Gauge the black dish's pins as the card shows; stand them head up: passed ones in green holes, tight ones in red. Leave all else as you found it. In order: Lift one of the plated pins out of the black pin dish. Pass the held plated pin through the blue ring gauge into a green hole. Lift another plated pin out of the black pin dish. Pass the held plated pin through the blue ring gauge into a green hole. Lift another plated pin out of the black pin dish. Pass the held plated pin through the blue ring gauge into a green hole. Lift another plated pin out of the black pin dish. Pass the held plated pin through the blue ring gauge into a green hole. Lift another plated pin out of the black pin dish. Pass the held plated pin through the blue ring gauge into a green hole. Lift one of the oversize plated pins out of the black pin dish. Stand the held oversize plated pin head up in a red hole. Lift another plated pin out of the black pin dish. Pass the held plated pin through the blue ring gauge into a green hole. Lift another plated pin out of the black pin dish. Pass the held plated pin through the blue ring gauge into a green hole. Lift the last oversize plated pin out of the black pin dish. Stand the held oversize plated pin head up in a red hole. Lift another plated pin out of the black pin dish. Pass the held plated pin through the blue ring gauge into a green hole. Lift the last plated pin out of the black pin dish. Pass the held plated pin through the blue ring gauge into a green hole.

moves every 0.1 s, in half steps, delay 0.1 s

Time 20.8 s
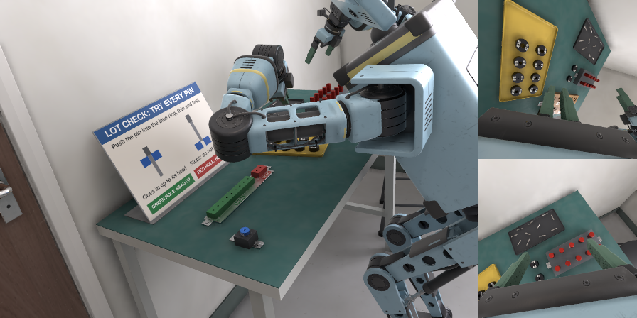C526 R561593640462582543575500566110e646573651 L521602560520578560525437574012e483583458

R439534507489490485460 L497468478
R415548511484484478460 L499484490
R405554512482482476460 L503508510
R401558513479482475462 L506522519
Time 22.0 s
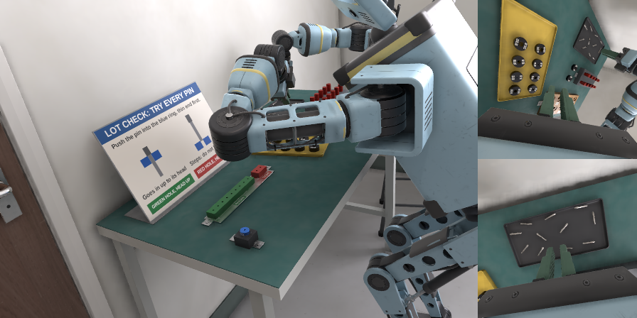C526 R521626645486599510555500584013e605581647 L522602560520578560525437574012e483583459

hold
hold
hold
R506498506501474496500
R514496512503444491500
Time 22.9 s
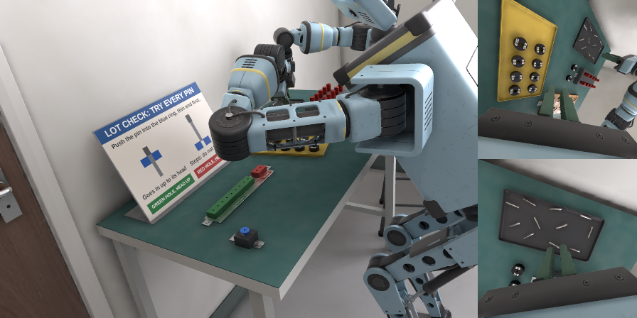C526 R526625649491599506496494600013e607581647 L522602560520578560525437574012e483583459

R526494521500400487500e505492503
R526502521498404488500
R521530519499420492500
R514564512498442492500
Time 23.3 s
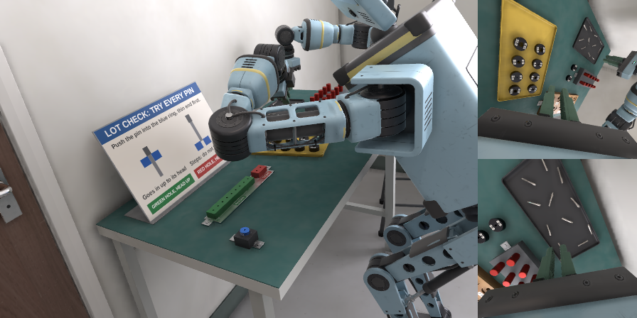C526 R532625654498600501432498573013e608579648 L522602560520578560525437574012e483583459

R506570506499468496500
R501556504
R502530499
R500510500500500500500
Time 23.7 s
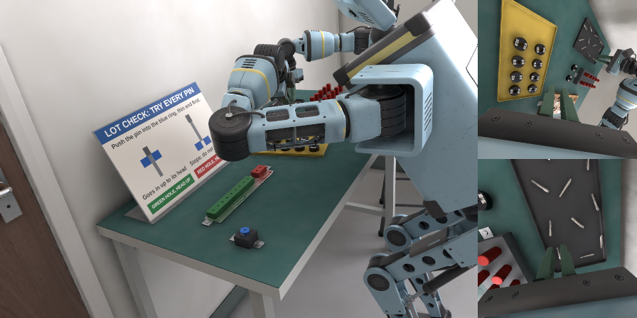C526 R533638655500600500418500558013e609585648 L522602560520578560525437574012e483583459

R500500500
hold
R503500501
R508506510
R514512517
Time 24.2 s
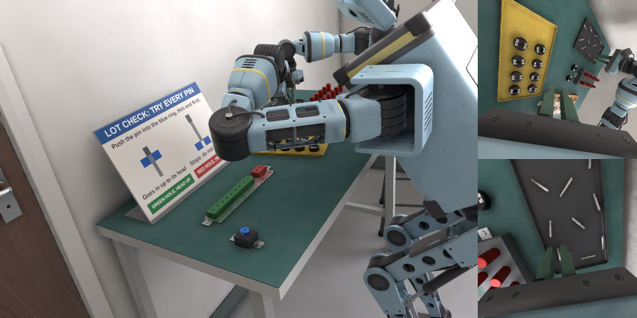C526 R533638655500600500418500558013e610586648 L522602560520578560525437574012e483583459

R511516515500502500500
R504520505
R500520500e498498501
R499516498e500498500
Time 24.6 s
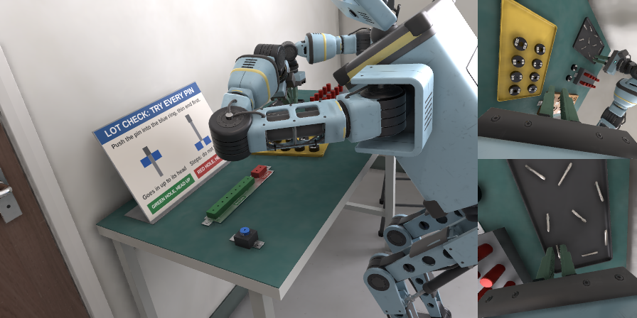C526 R535641658500600500419500558013e612588649 L522602560520578560525437574012e483583459

hold
R500502500
hold
hold
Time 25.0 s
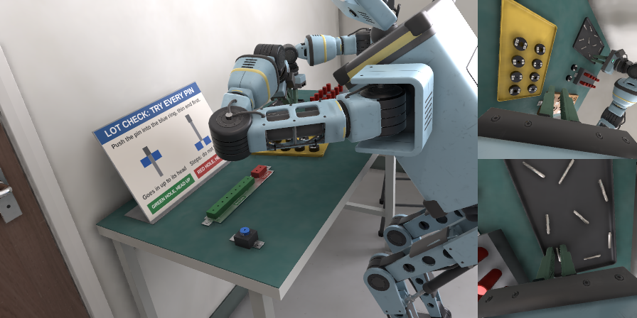C526 R535643658500600500419500558013e612587649 L522602560520578560525437574012e483583459

R500502500
R500504500
hold
hold
R500502500
R500500500500500500487
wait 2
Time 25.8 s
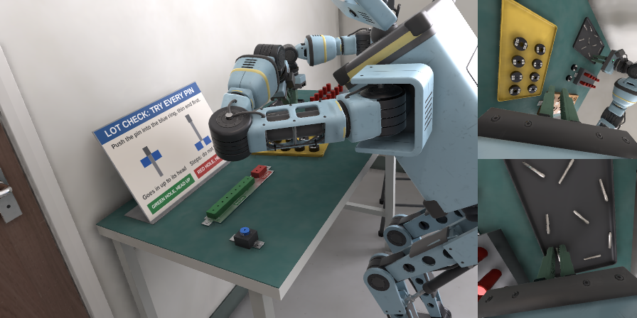C526 R535644657500600500419500558004e612587649 L522602560520578560525437574012e483583459

hold
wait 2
R500468500
R499436496500502500500
R498412480496518501500
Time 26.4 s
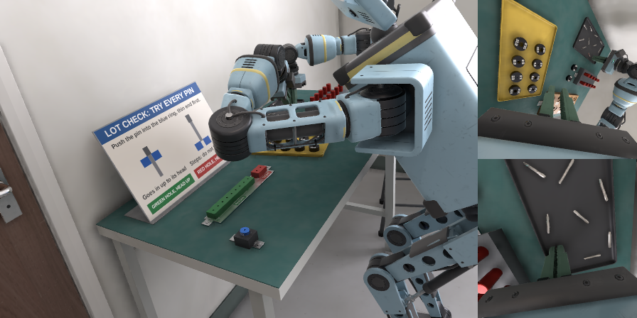C526 R535641658500600500419500558003e612587649 L522602560520578560525437574012e483583459

R497408459488538502500
R496430434480560502500e500474500
R493462414473578500500e503488501
R491476406469590495500e504500501
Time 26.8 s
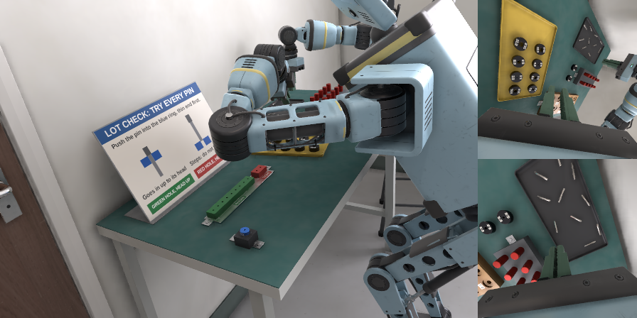C526 R534624649497600493437504577003e612580649 L522602560520578560525437574012e483583459

R490478404468590492500e504504501
R492480404467588488500e504502501
R492480404463588485500e503504501
R490476404462586481500e500500500
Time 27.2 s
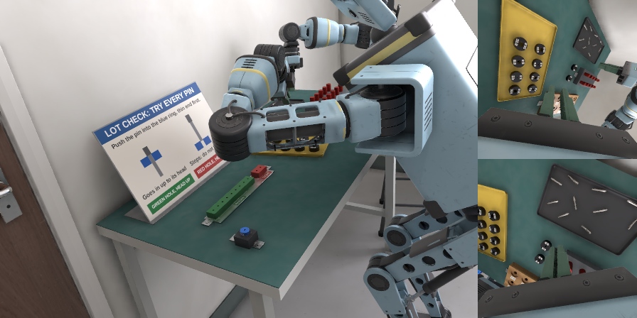C526 R532619629492596474498526596003e612580649 L522602560520578560525437574012e483583459

R490478404460584475500e500502500
R489476403459584471500e500500500
R492480404460580467500e500502500
R493478406459578463500e493502498
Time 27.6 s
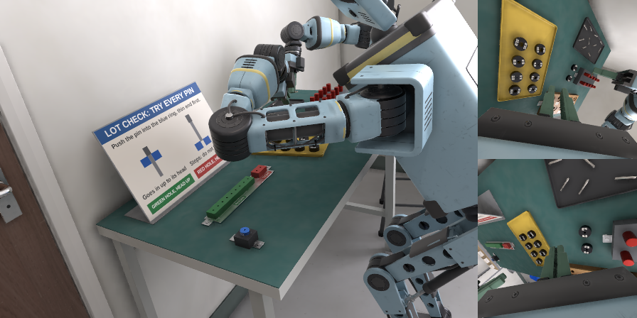C526 R530614608485588455559545567003e612580649 L522602560520578560525437574012e483584459

R491476406455574460500e491498497
R490476404454572456500
R491476406455570453500
R489486403457562451500
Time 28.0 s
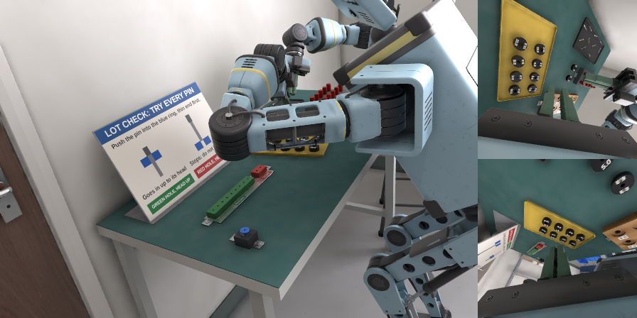C526 R528608587480576438594533510003e610580648 L522602560520578560525437574012e483583459

R488494403461552456500e474500492
R486512425474532473500e474498490
R489522453490514489500e478502490
R493518477
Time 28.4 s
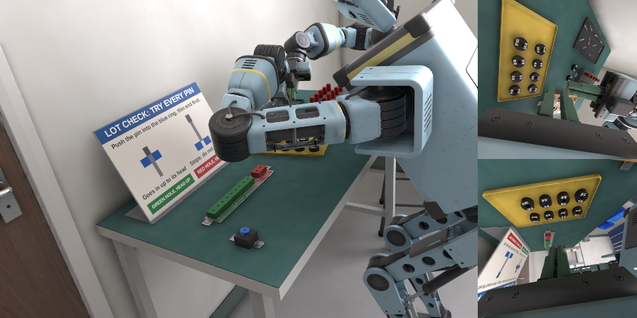C526 R526607568476565427595501470003e605580647 L522602560520578560525437574012e483584460

hold
hold
hold
hold
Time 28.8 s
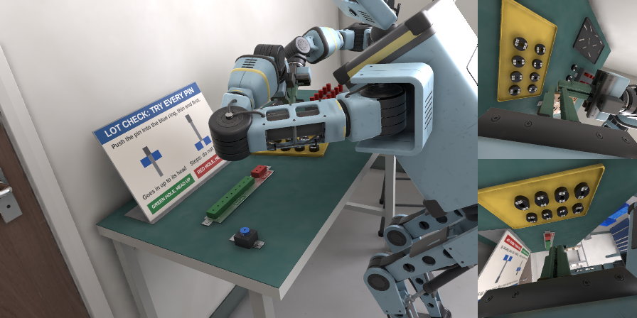C526 R525610565476564427595499468003e603580646 L522602560520578560525437574012e483583459

hold
L498502507502500499500
L498502513504500499500
L499502511
hold
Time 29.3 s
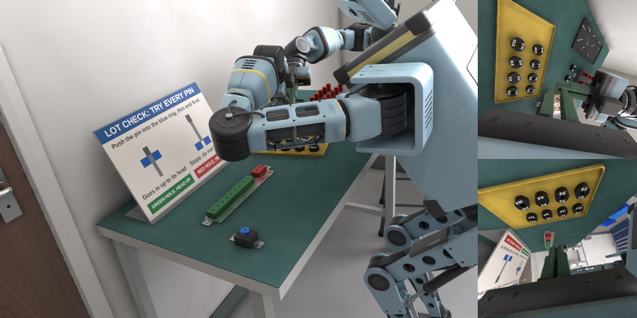C526 R525610565476564427595500468003e603580646 L522602562520577561524436573012e483584460

hold
L500500500
L501502502
L502506506
L503512510
L503510510
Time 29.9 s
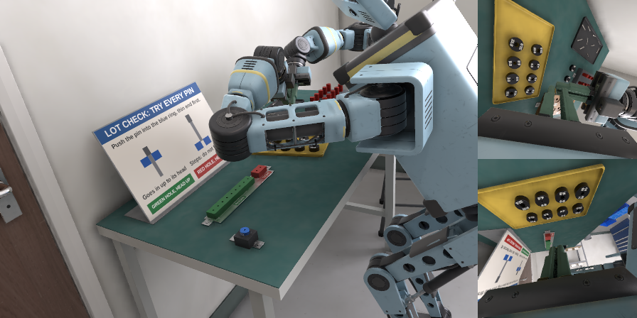C526 R525610565476564427595500468003e603580646 L522603563520576561524436573012e483584461

L502506506
hold
hold
L500500500500500500488
hold
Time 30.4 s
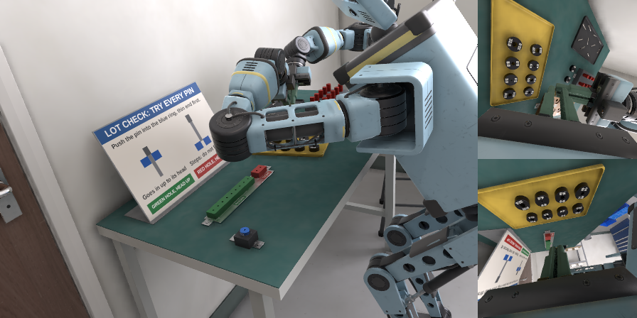C526 R525610565476564427595500468003e603580646 L522604564520576561524436573012e483585462

hold
hold
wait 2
R500500500500500500510
hold
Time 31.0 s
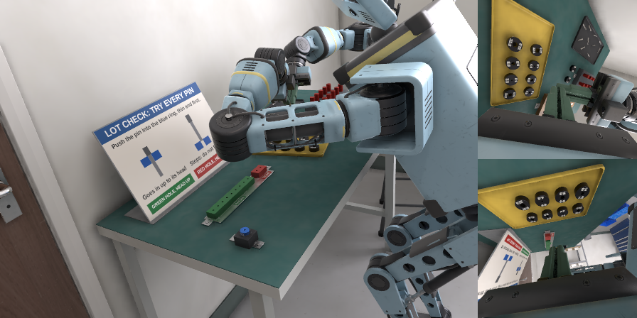C526 R525610565476564427595500468003e603580646 L522604564520577561524436573003e483585462

hold
hold
R502494512504494505500 L496490487
R505482534511486515500 L488474462498498501500
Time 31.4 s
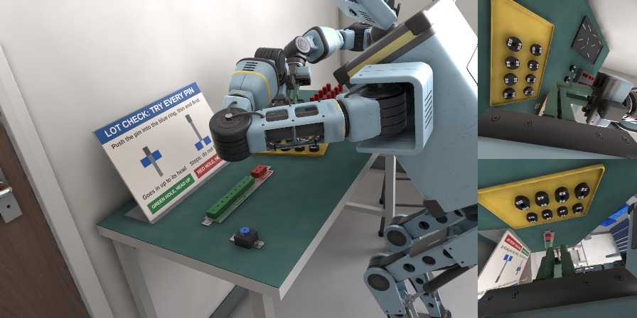C526 R525610565476564427595500468013e603580646 L522604564520576561524436573003e483585462

R501484550522470529500 L478472433492498502500
R491500551533450544500 L470488407487500504500
R484514547539436550500 L463504392482500504500
R481518546542430552500 L461514385482498504500
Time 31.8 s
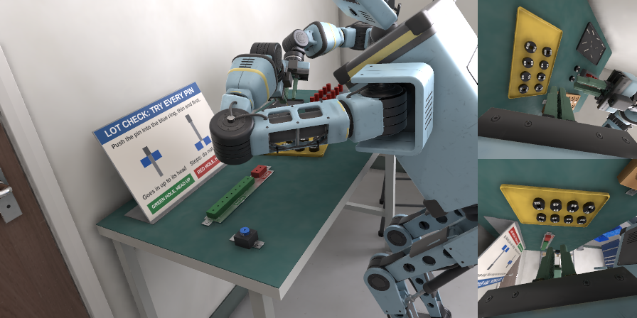C526 R525608575477570432597523491013e604580646 L518600551518580558525440576003e484583451

R483518545542426552500e480498492 L463516386480498504500e531490400
R483518545541424548500e478494490 L463516386480498504500
R483516545539422544500e475498489 L463514386480498504500
R483516545538420540500e477498488 L461514386480498504500
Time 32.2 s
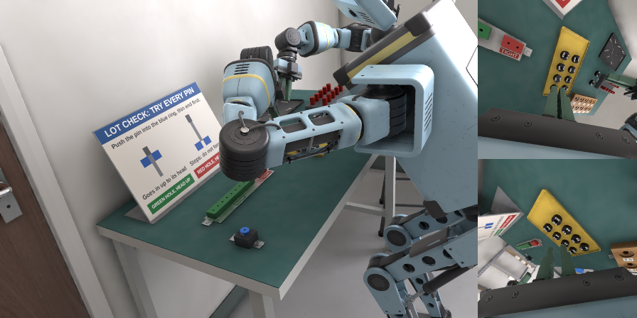C526 R521612584482582445571550550013e600581645 L509603527515587547525451583003e491581429

R483518545538418538500e475498487 L461514386480498504500
R483516545536416534500e482498489 L461514386480498504500
R483518545535414531500e479498488 L461516386480498504500
R482514548534412527500e477494487 L461514386480498504500
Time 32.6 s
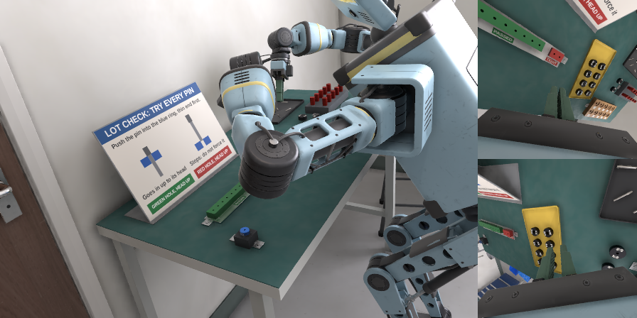C526 R517615594487590459512542590013e595581642 L501606502511593535525464590003e502581411

R484518547533410523500e479496488 L463514386480498504500
R483516545531408519500e479494486 L461512386481498506500
R483514545530408515500 L461512386481498506500
R483514545529408512500 L462514388481498506500
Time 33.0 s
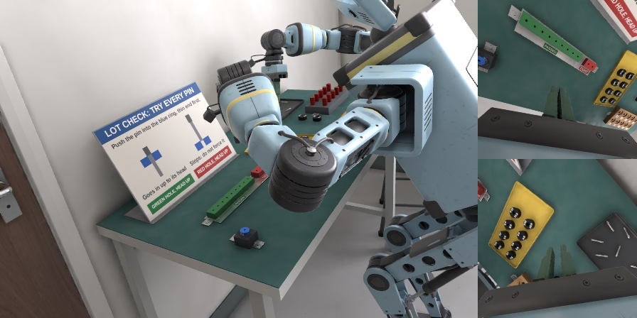C526 R514619605492596475446517583013e591580639 L493609477507597522525477594003e516581398

R484516547528406508500 L462514388481498506500
R484516547527406504500e475490483 L459512387481496506500
R484532543523414501500e483498487 L464524394481496506500
R488560533518430498500e489516491 L470544413485498505500
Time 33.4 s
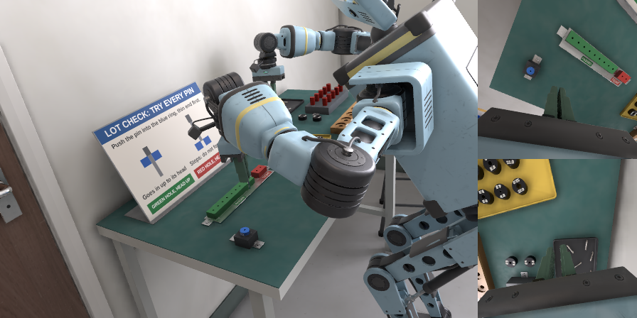C526 R510622615498600491405500530013e586579636 L484612453503600508524491597003e528580390

R491576524512452498500 L480556444489500504500
R495570510 L490554476
R499548503 L498538494
R500520500 L500516500
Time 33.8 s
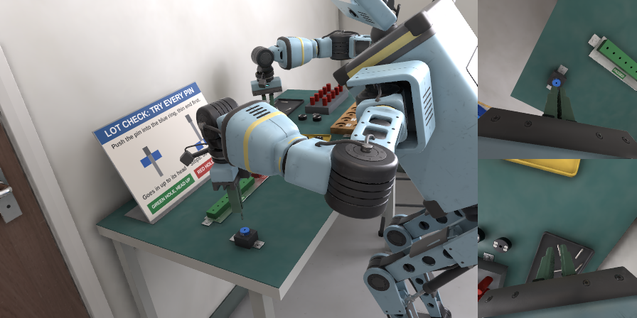C526 R508636620500600500400500494013e584584634 L480622440500600500523500597003e535579387

hold
hold
R499508511 L499514503e498506501
R498514520 L499526503e498510501
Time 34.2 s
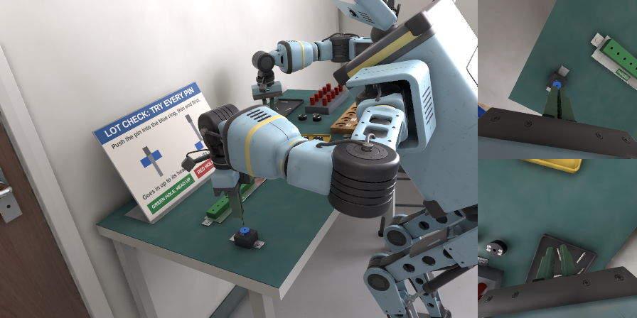C526 R508639620500600500400500494013e584585634 L480624439500600500523500597003e535579386

R499520515 L501528502e502504499
R499518504 L500522500
R501516502
R501512502 L500504500
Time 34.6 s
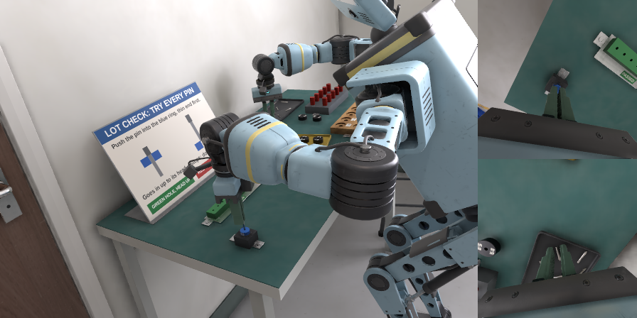C526 R508642623500600500400500494013e584587635 L479629440500600500523500597003e535580386

R500508500
hold
hold
L500514500
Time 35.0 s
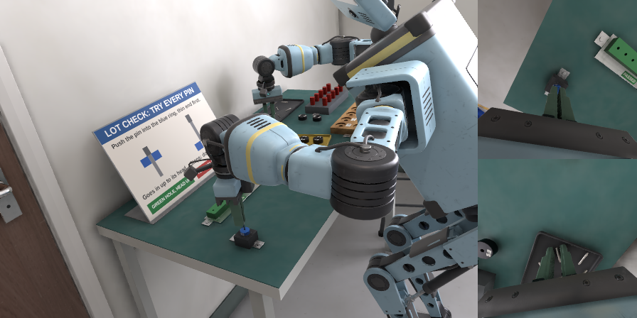C526 R508644623500600500400500494013e584588635 L479630440500600500523500597003e535580386

R500500500500500500487 L499526498
L499524498
L498516501
hold
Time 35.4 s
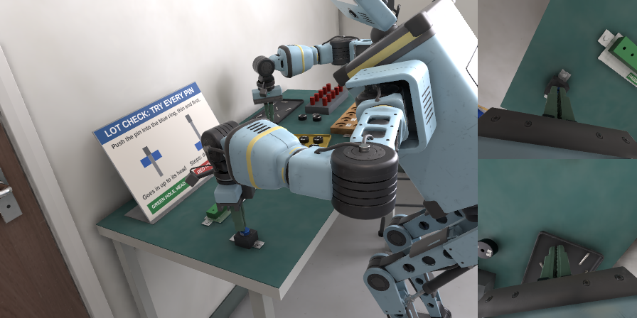C526 R508644623500600500400500494003e584588635 L479634439500600500523500597003e536580386

hold
R499472498 L500490500
R501440496500504500500 L500478500
R505412490496520501500e501454502 L500464500
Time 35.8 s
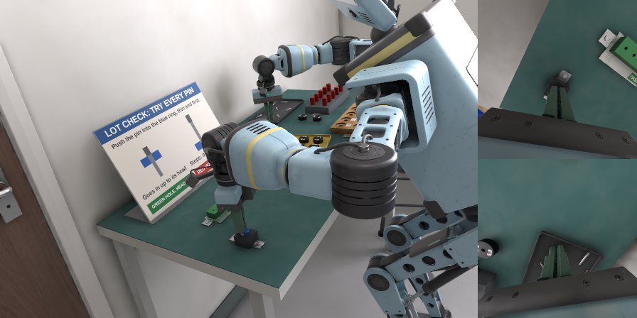C526 R508642623500600500400500494003e584587635 L479634440500600500523500597003e536579386

R510406480490540501500e510454505 L500458500
R512428467484566501500e513472508 L500456500
R516462457477586499500e521494514 L500456506
R518480452473594496500e525506517 L500472534500496500500
